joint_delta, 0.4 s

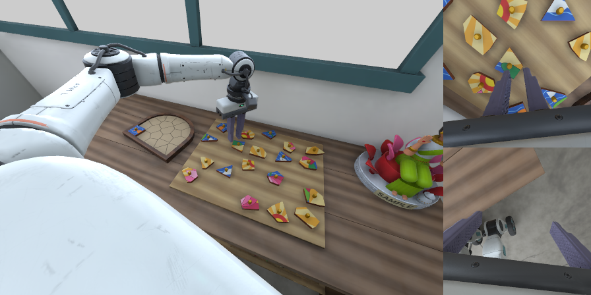R joints -3 106 14 126 -70 89 -116, 321 -366 184, 0 0 -100, -42 -91 0, 128. L joints 89 43 -94 81 -90 86 -78, 537 272 62, 0 0 -100, -90 44 0, 24. Torso joints 324. Base. Head 36 47. Camera 135 46 493, 55 40 -73, 58 -81 0

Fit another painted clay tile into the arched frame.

R499498498501497498500500 L486469509477492498515500 T503 B500500500 E500500
